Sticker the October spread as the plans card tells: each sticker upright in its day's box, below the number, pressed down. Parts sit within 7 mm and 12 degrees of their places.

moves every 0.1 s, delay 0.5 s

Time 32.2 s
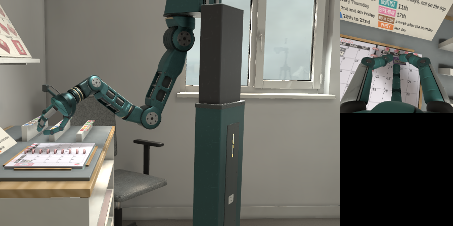C507 R386561615435575492514522596018t500483653i515509652m485509653e477553661

R501512471
R501516483
R501511493500499500500
hold
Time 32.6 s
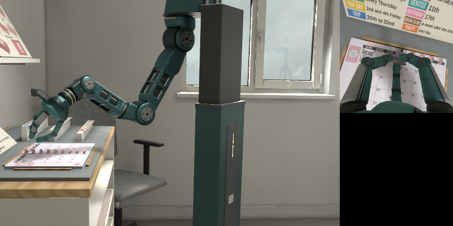C507 R387564592440580492514520597018t500483653i515509652m485509653e471546649

hold
hold
hold
R501505500501500492500
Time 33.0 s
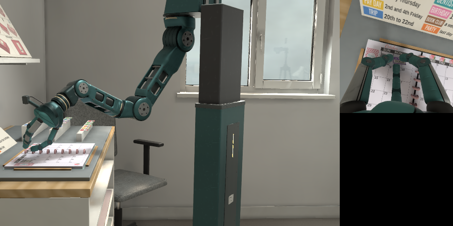C507 R387569581443582492515520597018t500483653i515509652m485509653e470544644

R502511501502500484500
R501511501503500481500
R501509501503500480500
R500505500503500480500
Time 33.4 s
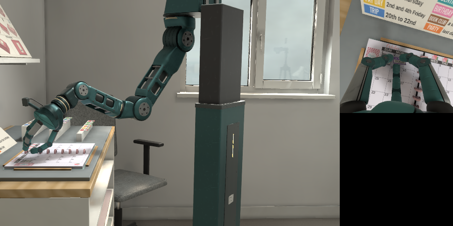C507 R387569581443582492514520597018t500483653i515509652m485509653e470544644

R498504500503500481500
R498502499503500481500
R497501500503500483500t500498500i502501500m498501500
R495499500501501496500t500496500i503502500m497502499
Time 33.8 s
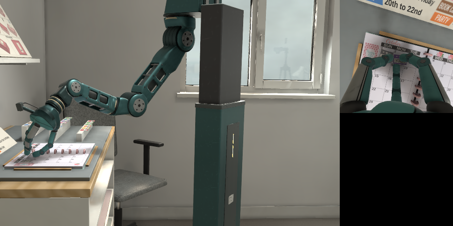C507 R388574581463593494517513598018t500483653i515509652m485509653e462536641

R492495500498502510500
R491497501498503516500m498501500
R489499502498505516500
R492505502499504510500
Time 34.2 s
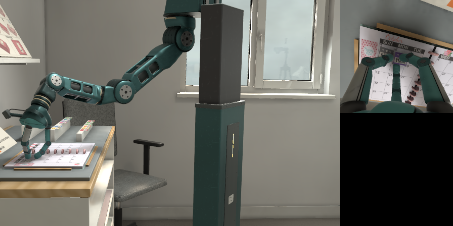C507 R388575581491600498520503598018t500483653i515509652m485509653e449520636

R496510501
R498508500
R499506501500500500500
Rm496502502
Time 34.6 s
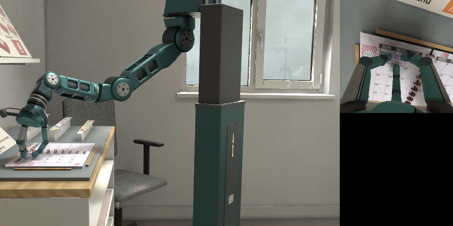C507 R384574581478598498523507597025t500479653i518510652m482510652e454528638

Rm496502503
R499503501m495503503
R499490504
R499476511m494503503
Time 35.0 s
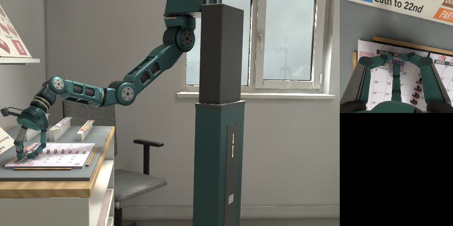C507 R383575581472596497525510596023t500479653i518510652m485509651e455529639

R500471525500500503500m498501501
R502477539500500505500m501499500
R502487549500500506500m502499499
R501494552500500506500
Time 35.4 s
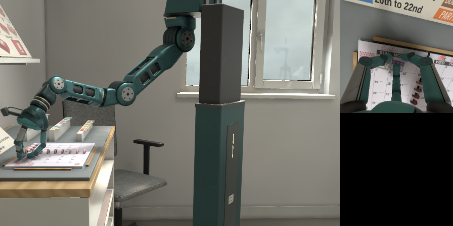C507 R382574582473596497525510596025t500479653i518510652m482510653e455529639

R500498553500501506500
R500498553500501506500
R501498552500500506500
R501498553500500506500
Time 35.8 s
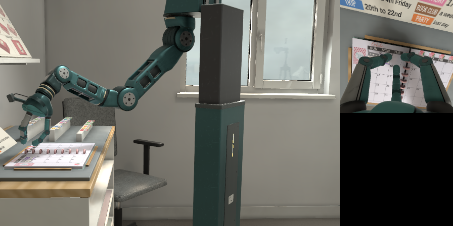C507 R383564597466594497524512596026t500479653i518510652m481511653e458537647

R501498553500500506500
R501498553500501506500
R500497552500501506500
R500497552500500505500
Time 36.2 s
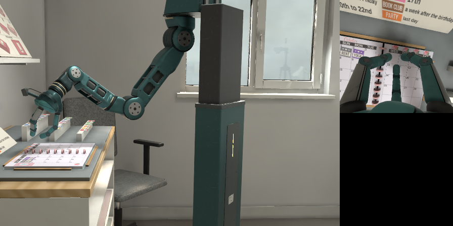C507 R383563619457590497523515596025t500479653i518510652m482511653e465546660

R501498553499500506500
R501498553499500506500
R501498552500501506500
R500497552500501506500
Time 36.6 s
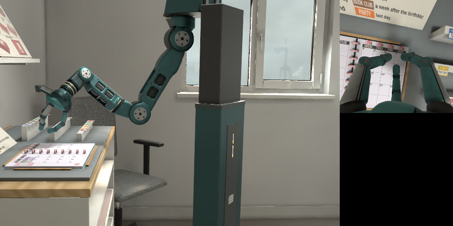C507 R384562642449586496522518596025t500479653i518510652m482511653e471552671

R500498552500500506500
R500498552500500506500
R501498553500501506500
R501497553500501506500
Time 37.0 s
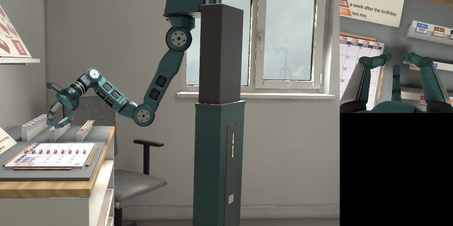C507 R384560665441581495521521596025t500479653i518510652m482511653e476555681

R500497552500500506500
R500498552500500506500
R500497553500501506500
R501498550499501506500
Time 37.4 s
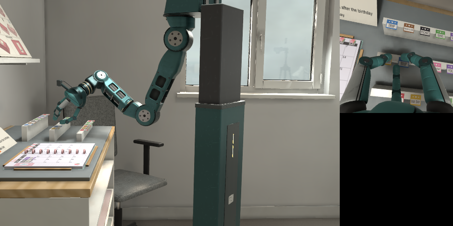C507 R384559688434575495519523595025t500479653i518510652m482511653e479555689

R501502544499500506500
R501508536500500504500
R500514523501501502500
R500518512
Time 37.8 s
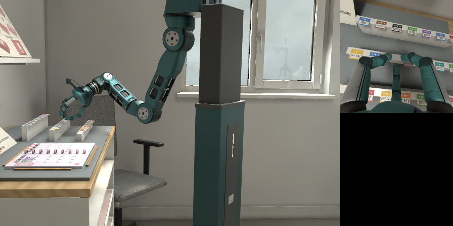C507 R385558711427568495517525595025t500479653i518510652m482511653e479553698

R500512504500500500500
R500504501500500500500
hold
hold
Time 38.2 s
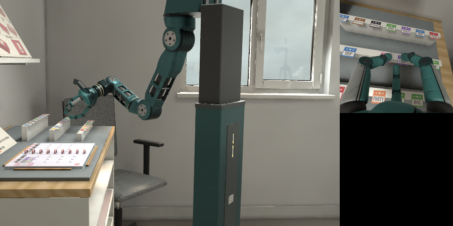C507 R385560726423563495515527595025t500479653i518510652m482511653e479551705

R498504499
R497508499
R496509500500500501500
R496508500500500502500
R496505499500500505500
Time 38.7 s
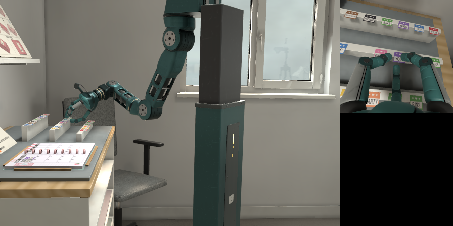C507 R385563728422563495516527595025t500479653i518510652m482511653e480552705

R497502499499500507500
R498499500499500507500
R500496501500500505500
R501493500
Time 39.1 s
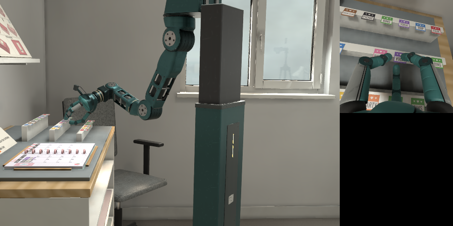C507 R384567728422562495515527595025t500479653i518510652m482511653e480552705

R500488500500500501500
R500478498
R501471493t500503500i498499500m503498500
R502475477500499498500t500503499i497498499m504498499
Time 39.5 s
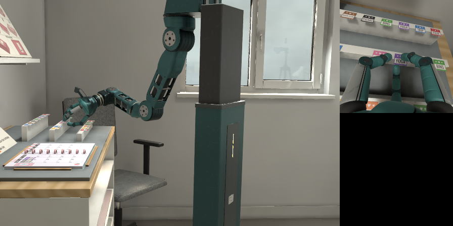C507 R382567727417555495513529595025t500479653i518510652m482511653e481553704

R504485461500499497500
R505495451501499496500t500501500i499499500
R506501448501499496500t500502500i498499499m502499499
R506504448500499496500
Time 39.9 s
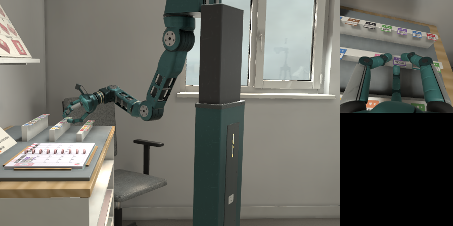C507 R383560727416554495512529595025t500479653i518510652m482511653e481552704

R506504448500498496500t500501500i499499500
R506504449500498496500i499499500m501499500
R506504448500498496500t500499500i501500501m499501501
R506503448500498497500
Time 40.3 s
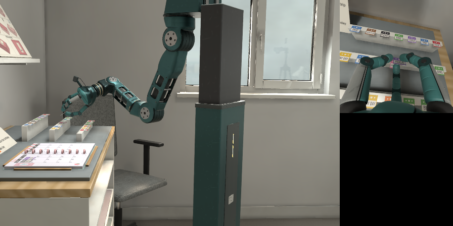C507 R384554710419558494513527595019t500482652i515509652m485509652e483556695

R506503449501499497500
R506503449501499496500
R506504448500498496500
R506504448500498496500
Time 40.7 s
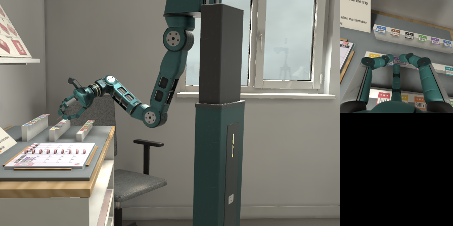C507 R387556687423563493512526596016t500483652i514508652m486508651e487558686

R506503449500498496500
R505503449500498496500
R505504448500498496500
R506504448500499496500
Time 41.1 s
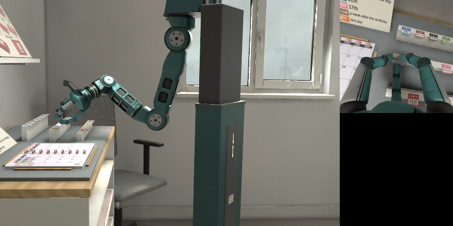C507 R389558665426567492512524596018t500483652i515508652m485509652e489559680

R506503449500499496500
R506503448500498497500
R506503448500498497500
R506503449500498496500
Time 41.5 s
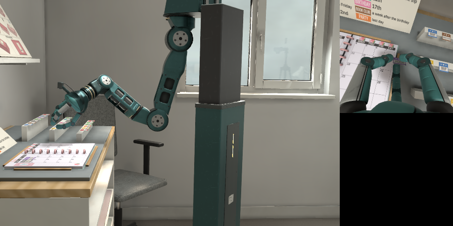C507 R391560642431572491511523597018t500483652i515508652m485509652e487558674

R506503449500498496500
R506504448501499496500
R506504450501499496500
R505505455500498496500
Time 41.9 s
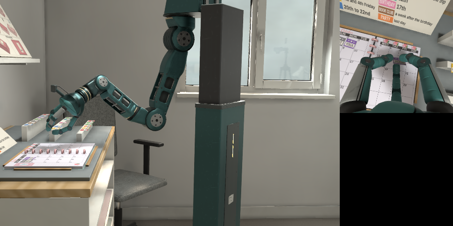C507 R394562619435576490511522597018t500483652i515508652m485509652e483556665

R505507462500498497500
R503512474499499498500
R502515485
R501510494
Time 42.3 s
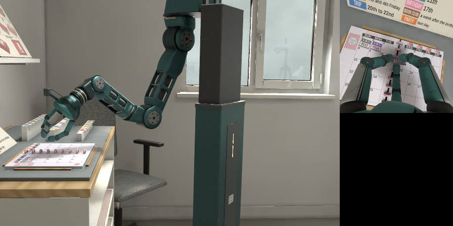C507 R396563597440580490511520597018t500483652i515508652m485509652e478551653

hold
hold
hold
hold
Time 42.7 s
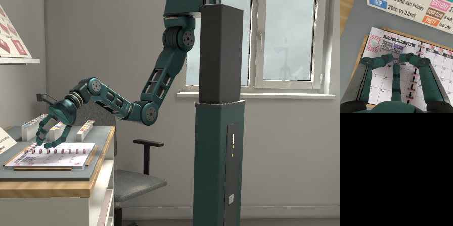C507 R397568582444582489510520598018t500483652i515508652m485509652e476548648

R500506500502500492500
R501511500504500484500
R501511500504500481500
R501509501504500481500
R500506501504500481500
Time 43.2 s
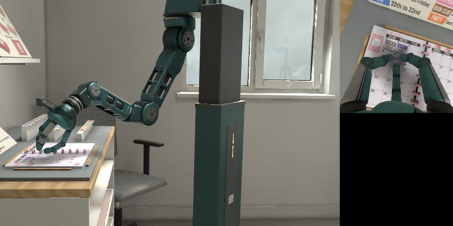C507 R398569581444582489510520597018t500483652i515508652m485509652e477549648

R498503500504500481500
R497502499504500481500
R497502499503500483500t500497500i504502500m497502500
R495498499500501496500
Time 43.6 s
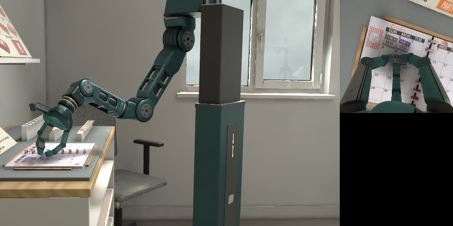C507 R398574582463593493513513598018t500483652i515508652m485509652e468542643

R492494500498503510500
R490496501497505516500
R489499501497507515500
R491505501499505510500
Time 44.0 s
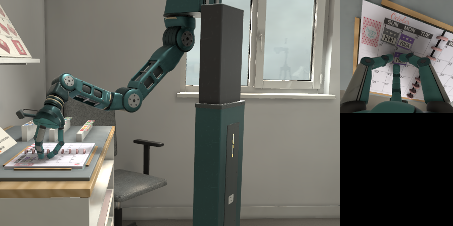C507 R398576582490600499516503599018t500482652i515509652m485509652e457531639

R495509501500503504500
R498508501
Rm498501502
Rm497502503
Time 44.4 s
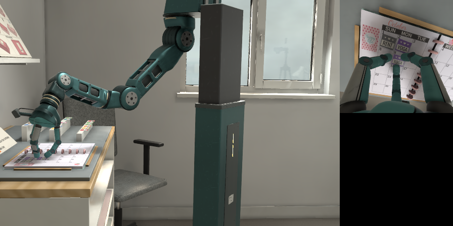C507 R394574582478598497520508598025t500480652i518511652m482510652e461536641

Rm496503503
R498503502m495503503
R497491507m494504504
R495480515m493504504
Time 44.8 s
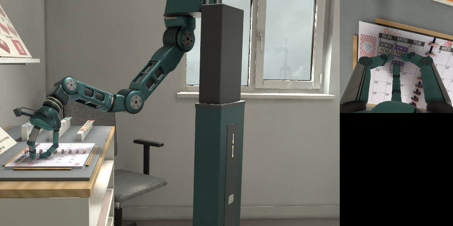C507 R393576582472596497524510597023t500480652i518511652m485509650e463537641

R492478529500500503500m497502501
R491485542499500506500m501499499
R489492550499500507500
R488494551500500507500m502499499
R487495551500500506500
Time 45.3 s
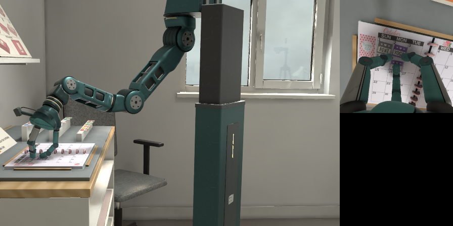C507 R392573584472596497524509597026t500480652i518511652m481511653e462537642

R487495550500501506500
R487495551500501506500
R488495550500500506500
R488494550500500506500
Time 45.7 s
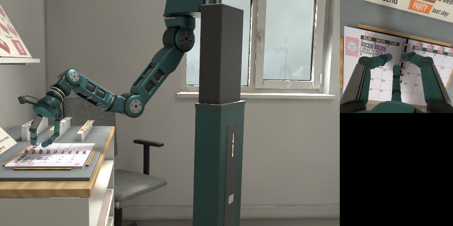C507 R388567602464593496523513596026t500480652i518511652m481511653e464544653

R487494550500501506500
R487495551500501506500
R487495551500500506500
R487495551499500506500
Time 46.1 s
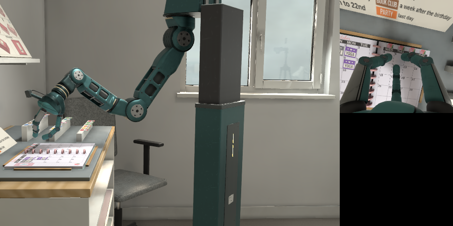C507 R382564624456589496522515596026t500480652i518511652m481511653e466548664

R487494550499501506500
R488495550500501506500
R488495550500500506500
R487495550500500506500
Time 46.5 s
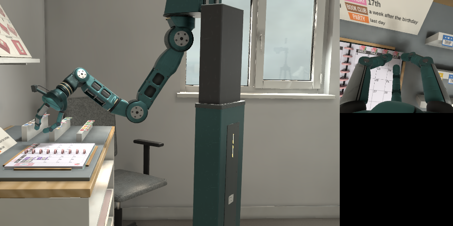C507 R377562646447585496521518596026t500480652i518511652m481511653e467550674

R487494551500501506500
R487494551499501506500
R487494551499500506500
R487494551500500506500
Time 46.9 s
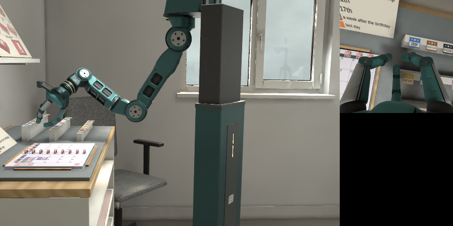C507 R372559668440580495520521596026t500480652i518511652m481511653e467550684

R488495550500501506500
R488495550500501506500
R488495549500500506500
R489499543500500506500
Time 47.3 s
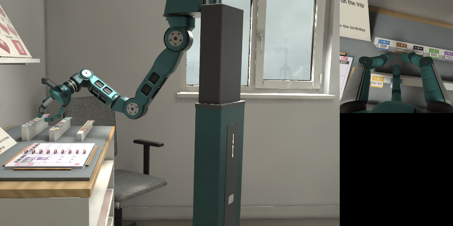C507 R366557690433574495518523595026t500480652i518511652m481511653e464547694

R491505535499501505500
R495513522
R497517511500500501500
R499512504
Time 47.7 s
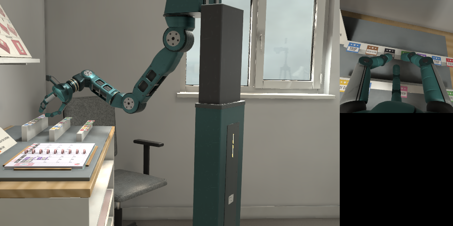C507 R361554712426567495516525595026t500480652i518511652m481511653e461541705

hold
hold
R500500500
hold
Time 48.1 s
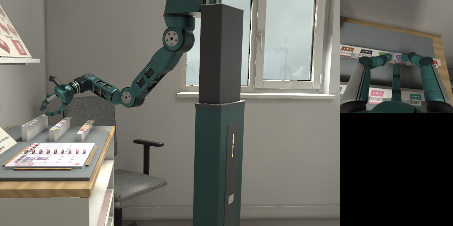C507 R358558725423563494515527595026t500480652i518511652m481511653e460538710

hold
R499504499
R498508499
R497510499500501501500
R496508500500501502500
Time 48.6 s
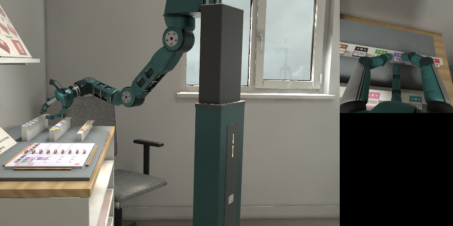C507 R357560726422563495515527595026t500480652i518511652m481511653e460538710

R496505499500500504500
R496502500500500507500
R498500500499500507500
R500496500500500505500
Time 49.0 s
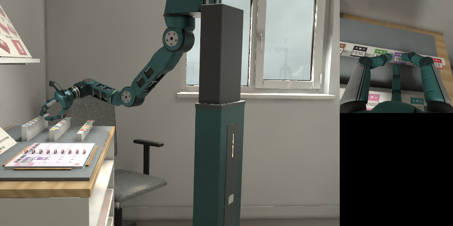C507 R357562726422562495515527595026t500480652i518511652m481511653e460538710

R500492500500500503500
R501488500
R501478498
R503471493t500502501i498499501m503498500
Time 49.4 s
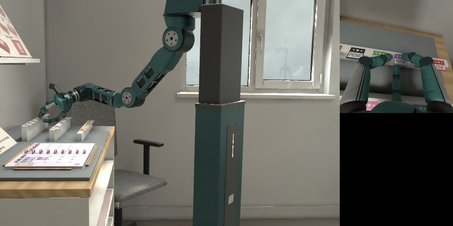C507 R355563725417556495513529595026t500480652i518511652m481511653e461539710

R509476477500499498500t500501500i498499500m503499499
R515487460501499496500t500502500i497498499m504498499
R518497451501499496500i499499500m501499500
R519503449500498496500t500502499i497498499m502499499
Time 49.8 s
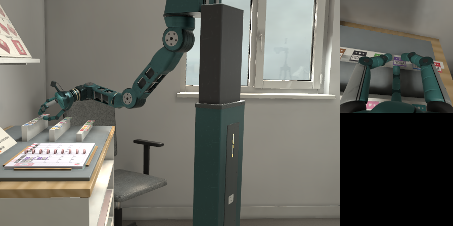C507 R355557725416554495513529595026t500480652i518511652m481511653e461540709

R519505450500498496500t500501500i499499500m500500501
R519505450501499496500t500502499i498499499m502499499
R519505450501499496500t500501500
R519505450500498496500t500500501i500500501m500500501
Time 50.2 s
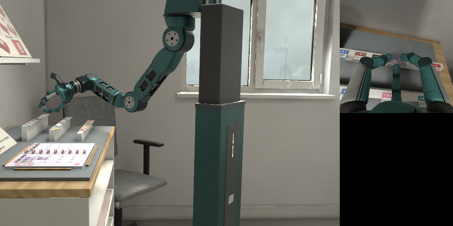C507 R361551710418557494513527595020t500482652i516509652m485509652e465545702

R519505449500498496500m499501501
R518505449500498497500
R518505450500499497500
R519505450500499496500
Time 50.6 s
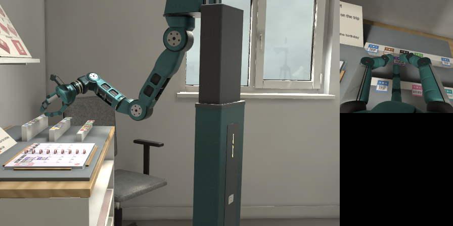C507 R369553688422562494513526596016t500483652i514508652m486508652e472552691

R520505449501498496500
R519505450501498496500
R519505450500498496500
R519505450500498496500
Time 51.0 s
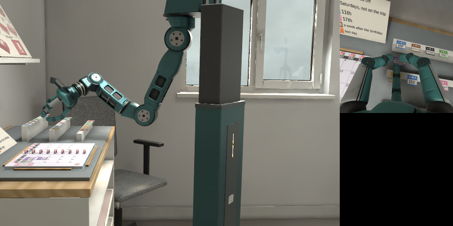C507 R376556666426566492512525596018t500483653i515509653m485509653e478555682

R519505450500499496500
R519505449500499496500
R519504449500498496500
R519505450500498496500
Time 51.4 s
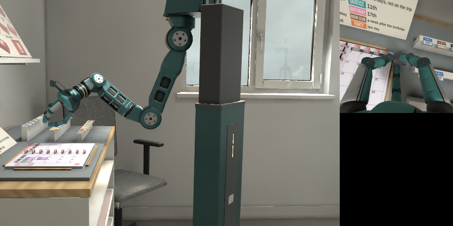C507 R385558644430571491511523597018t500483653i515509653m485509653e482557675

R519505450500498496500
R519505450501498496500
R519505450501499496500
R518505450500499496500
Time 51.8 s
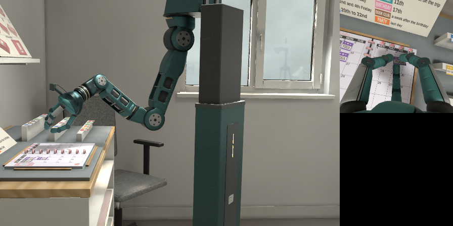C507 R393560622435575490511522597018t500483653i515509653m485509653e483557667

R517506455500498496500
R515508463500498496500
R510512474
R506515484
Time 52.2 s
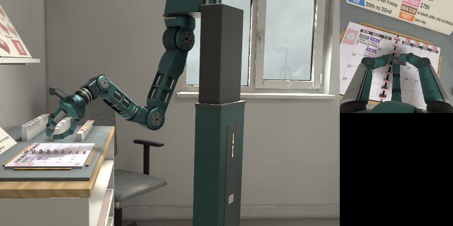C507 R401563600440579490511520597018t500483653i515509653m485509653e482554658

R503511494
R501504499
hold
hold
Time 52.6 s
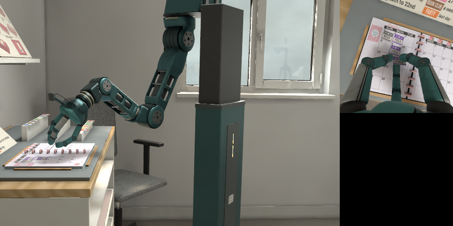C507 R407567584444582490510519598018t500483653i515509653m485509653e482552650

hold
hold
R500505500502500492500
R499510500503500484500
